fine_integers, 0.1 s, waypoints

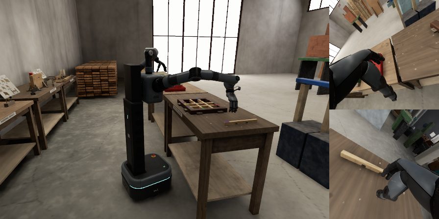R 497 -597 88, 0 2 -100, -50 -86 -2, 43, tips 17 17 123, 26 77 125, 6 77 124, -15 77 121. L 427 431 303, 0 0 -100, -100 0 0, 96, tips 17 13 122, 29 -106 123, 6 -107 125, -18 -107 121. Base. Camera -716 -1587 542, 48 82 -30, 86 -51 0
49745,-59734,8843,-30121,8132,116,4341,1676,1687,12325,2626,7682,12469,560,7675,12402,-1528,7700,12058,42680,43061,30262,22211,-22214,12,9600,1687,1270,12194,2906,-10602,12347,560,-10694,12458,-1799,-10701,12100,0,0,0

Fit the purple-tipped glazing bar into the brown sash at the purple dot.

50507,-66942,6996,-31047,4296,15,4312,1689,1762,12325,2613,7688,12466,560,7681,12398,-1538,7704,12055,42693,42983,30229,22215,-22214,7,9600,1687,1270,12194,2906,-10602,12347,560,-10694,12458,-1799,-10701,12100,31,0,-8
